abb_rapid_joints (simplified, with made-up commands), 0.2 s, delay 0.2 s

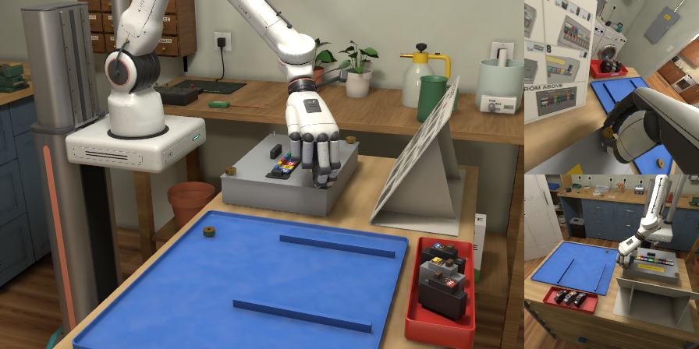R joints 7 20 113 -65 40 83, 630 -158 94, -1 1 -100, 54 -84 -1, 19, tips 21 45 176, 33 86 178, 9 84 177, -14 57 88, -30 56 79. Torso joints 578. Base. Camera 950 -1407 599, -32 87 -36, 94 34 -2
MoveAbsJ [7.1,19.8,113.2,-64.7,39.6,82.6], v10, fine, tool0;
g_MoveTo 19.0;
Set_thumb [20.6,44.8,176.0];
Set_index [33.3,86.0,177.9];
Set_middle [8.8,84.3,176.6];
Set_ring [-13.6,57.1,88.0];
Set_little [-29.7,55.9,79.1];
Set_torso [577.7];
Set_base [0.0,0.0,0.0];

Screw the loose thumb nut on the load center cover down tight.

MoveAbsJ [2.2,32.7,93.2,-63.0,80.1,97.7], v400, fine, tool0;
g_MoveTo 2.8;
Set_thumb [23.3,56.5,174.0];
Set_index [33.2,81.0,176.8];
Set_middle [8.8,80.2,175.9];
Set_ring [-14.2,58.2,82.6];
Set_little [-30.2,57.5,74.9];
Set_base [0.0,-0.1,0.0];
